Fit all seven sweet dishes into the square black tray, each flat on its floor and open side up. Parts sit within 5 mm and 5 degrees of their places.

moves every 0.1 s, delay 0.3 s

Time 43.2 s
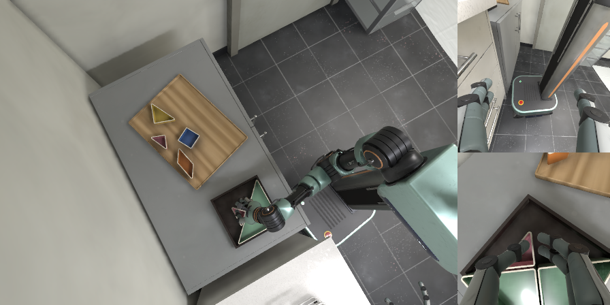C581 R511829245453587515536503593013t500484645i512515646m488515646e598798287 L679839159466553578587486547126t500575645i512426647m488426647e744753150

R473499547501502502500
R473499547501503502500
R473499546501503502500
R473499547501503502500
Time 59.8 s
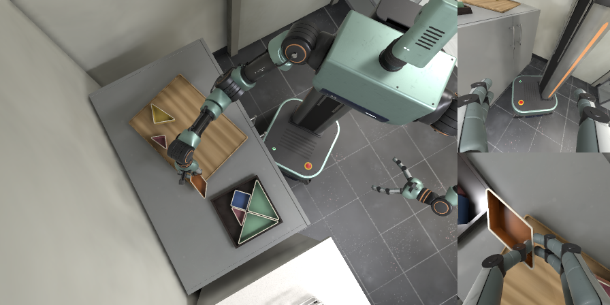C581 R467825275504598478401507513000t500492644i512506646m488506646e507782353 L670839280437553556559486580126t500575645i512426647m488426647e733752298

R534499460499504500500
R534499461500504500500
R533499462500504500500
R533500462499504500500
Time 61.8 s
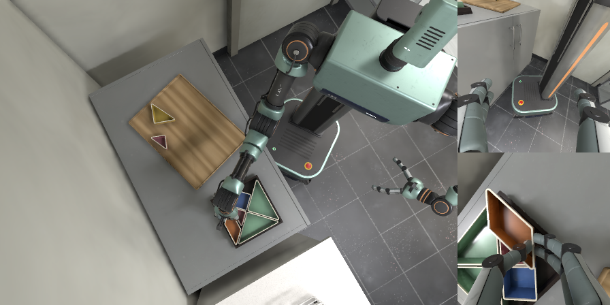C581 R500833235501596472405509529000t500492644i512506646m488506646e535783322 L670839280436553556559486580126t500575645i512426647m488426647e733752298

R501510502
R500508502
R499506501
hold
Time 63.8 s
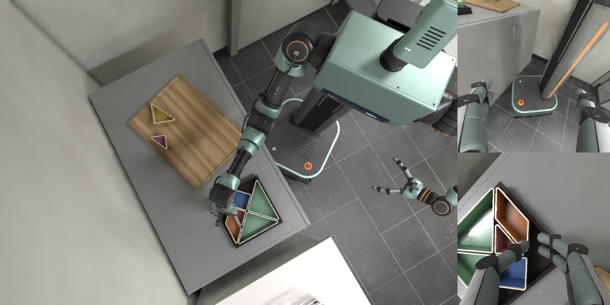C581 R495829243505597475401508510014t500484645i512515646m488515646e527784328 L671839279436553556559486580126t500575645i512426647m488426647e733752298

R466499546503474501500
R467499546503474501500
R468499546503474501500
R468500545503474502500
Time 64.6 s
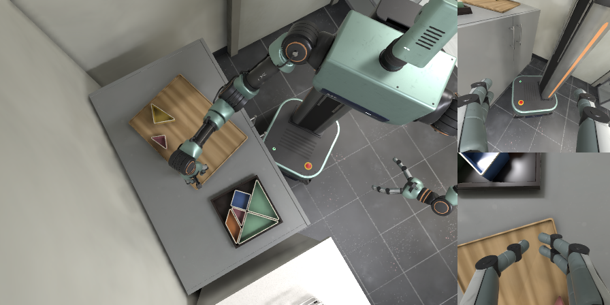C581 R467828282515599493421508439014t500484645i512515647m488516646e504779351 L670839280436553556559486580126t500575645i512426647m488426647e733752298

R469499545501474503500
R468499545501474503500
R469500545501474503500
R469500545501474504500
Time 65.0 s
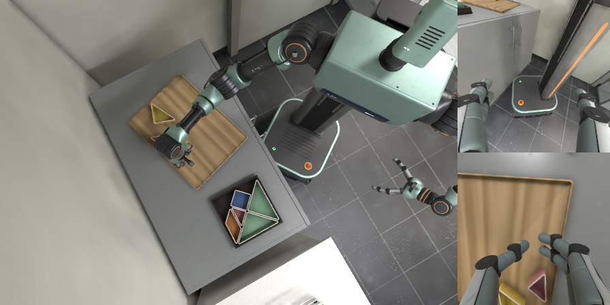C581 R453828301512599502450508414014t500484645i512515647m488516646e497774362 L670839280436553556559486580126t500575645i512426647m488426647e733752298

R469500546501474504500
R470502544500476503500
R472504540500477503500
R478506533500481503500
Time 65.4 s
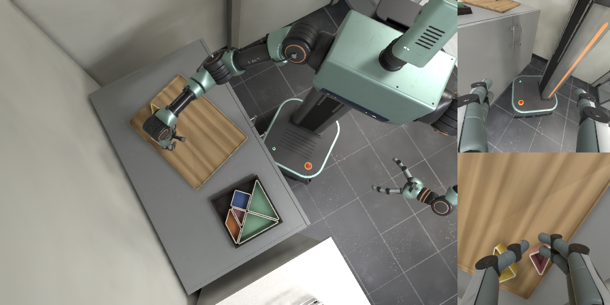C581 R439828321505600506485507401014t500484645i512515647m488516646e492768374 L670838280436553556559486580126t500575645i512426647m488426647e733752298

R485506523500486502500
R493503511500493501500
R498500504500498501500
hold
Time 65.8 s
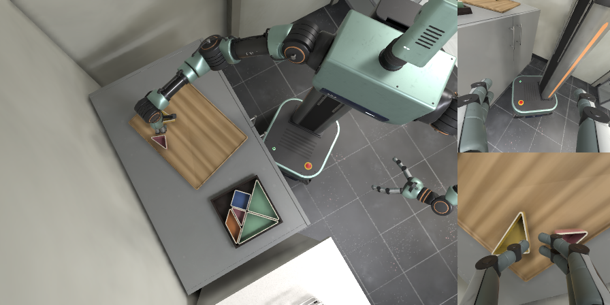C581 R428831337499600507517507402014t500484645i512515647m488516646e490763382 L670838280436553556559486580126t500575645i512426647m488426647e733753298

hold
hold
hold
hold
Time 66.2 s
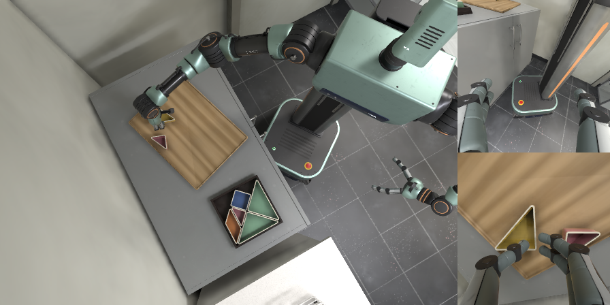C581 R427831338498600507519507402014t500484645i512515647m488516646e490762382 L670838280436553556559486580126t500575645i512426647m488426647e733753298

R502500501
hold
R501499501
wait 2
R501506500
R501512499
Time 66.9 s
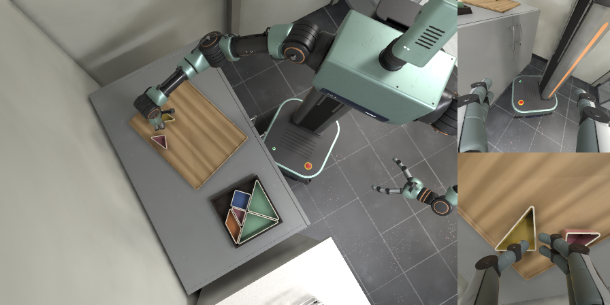C581 R427831338498600507519507402014t500484645i512515647m488516646e490762383 L670838280437553556559486580126t500575645i512426647m488426647e733753298

R501516499499500500500
R500516500
R500514501
R501509501
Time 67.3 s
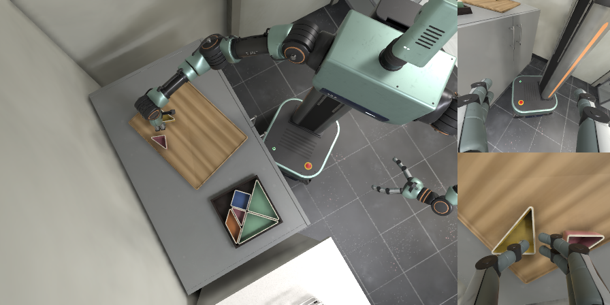C581 R428837337499600507519507402014t500484645i512515647m488516646e491765380 L670838280437553556559486580126t500575645i512426647m488426647e733753298

R501504501
hold
hold
hold
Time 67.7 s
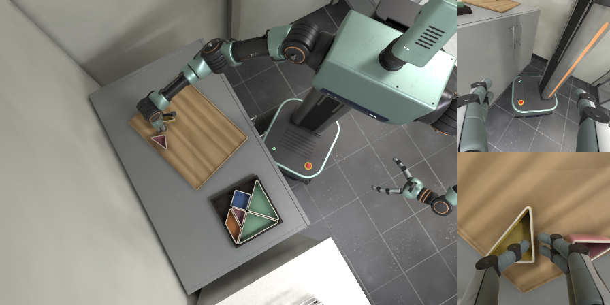C581 R428841337498600507519507402014t500484645i512515647m488516646e492767379 L670838280437553556559486580126t500575645i512426647m488426647e733753298

hold
R500500501t500504500i500495500m500495500
hold
Ri500495500
R501500500t500504501i500495500m500495500
Rt500504501i500495500m500495500
R501500501t500504500i500495500m500495500
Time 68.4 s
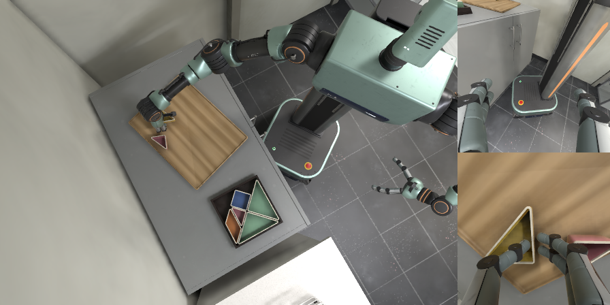C581 R427841337498600507519507402007t500487645i512512647m488512646e492767378 L670838280437553556559486580126t500575645i512426647m488426647e733753298

Rt500499500i500496500m500495500
R500498501t500512494i500491496m500492496
R500490501t500524486i500483490m500484491
R501480500t500533478i500477485m500478486
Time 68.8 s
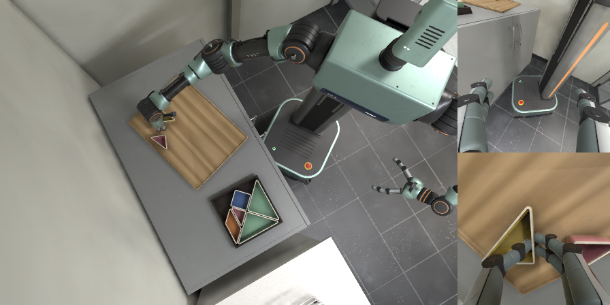C581 R428841337498600507519507402001t500490646i512507647m488508647e492767378 L670838280437553556559486580126t500575645i512426647m488426647e733753298

R503469497500503500500t500531479i500477486
R507463492500507500500t500530480i500477487m500478487
R516468478500511500500
R525481464500515499500
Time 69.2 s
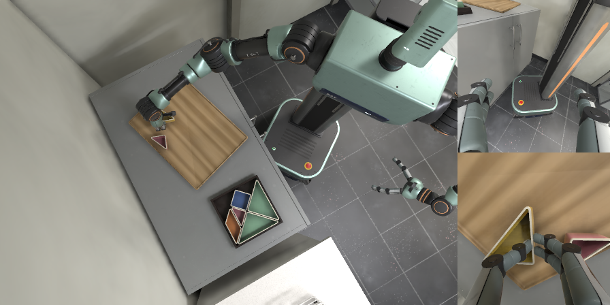C581 R428836337498600506519507402000t500492645i512506646m488506646e491764381 L670838280437553556559486580126t500575645i512426647m488426647e733753298

R530491456500517499500
R531495455501517500500
R532498454500517500500
R531498456500517500500
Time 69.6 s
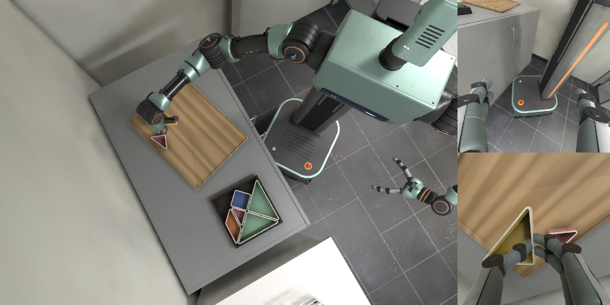C581 R437825323500600507498507400000t500492644i512506646m488506645e491766377 L670838280436553556559486580126t500575645i512426647m488426647e733753298

R531498456500518500500
R531499455500518500500
R530499456500517500500
R531499455500517500500
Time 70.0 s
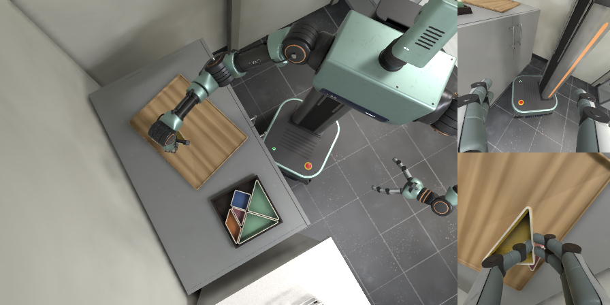C581 R450825304502600507472507404000t500492644i512506646m488506645e498775362 L670838280437553556559486580126t500575645i512426647m488426647e733752298

R531499456500517500500
R532499455500517500500
R531498456500517500500
R531498455500517500500
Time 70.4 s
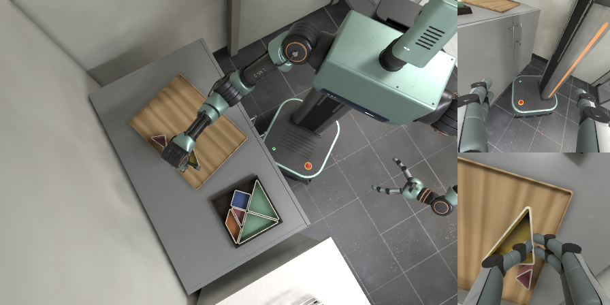C581 R461825287503600506452507413000t500492644i512506646m488506645e507779344 L670839280437553556559486580126t500575645i512426647m488426647e733752298

R531499455500517500500
R530499456500517500500
R530501456499517500500
R528503459499516500500
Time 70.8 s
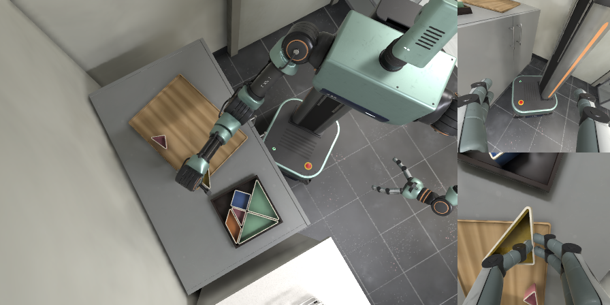C581 R474825267505600506431507428000t500492644i512506646m488506645e516778328 L670839280437553556559486580126t500575645i512426647m488426647e733752298

R524505467500513500500
R517505476500510500500
R509503488
R502500497499502500500
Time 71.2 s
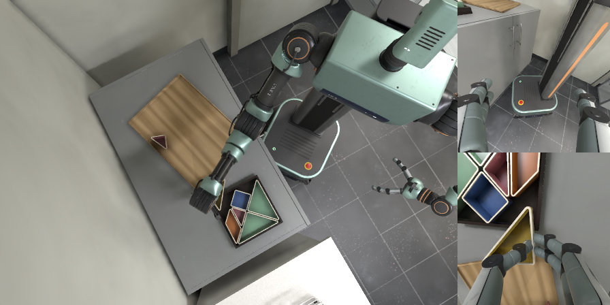C581 R487826249506600504416507446000t500492644i512506646m488506645e523772314 L670839279436553556559486580126t500575645i512426647m488426647e733752298

hold
hold
R500499502
hold
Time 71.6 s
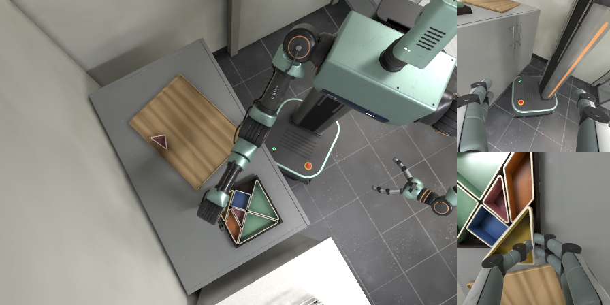C581 R490827244506600504412507452000t500492644i512506646m488506645e524770312 L670839280436553556559486580126t500575645i512426647m488426647e733752298

R499502502500500499500
R498506502499501497500
R498509502
R498512502
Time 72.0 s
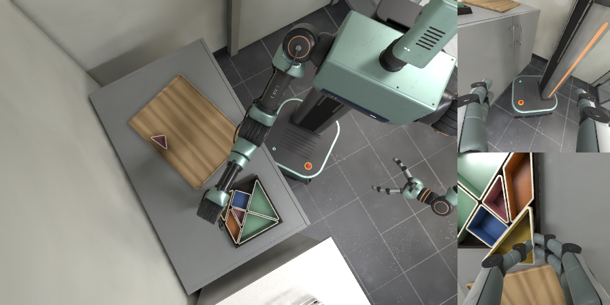C581 R490828244507600504412508452000t500492644i512506646m488506645e524770312 L670839279436553556559486580126t500575645i512426647m488426647e733752298

R500512501500500499500
R502511500
R502510500
R502510501
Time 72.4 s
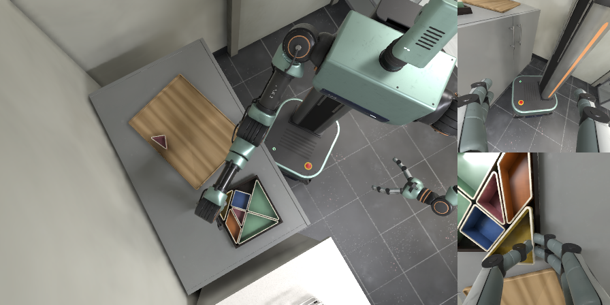C581 R490834244510599503412510453000t500492644i512506646m488506645e523769311 L670839280436553556559486580126t500575645i512426647m488426647e733752298

R500509501
R500507502
R499504502
R500502502
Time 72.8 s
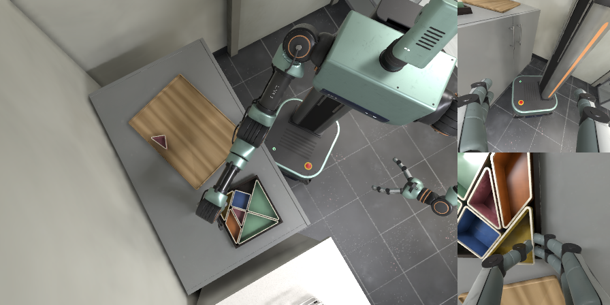C581 R490838244510599503412510453000t500492644i512506646m488506645e523768311 L670839279436553556559486580126t500575645i512426647m488426647e733752298

hold
hold
Rt500516492i500488494m500488494
R500499501t500499500i500499500m500499500
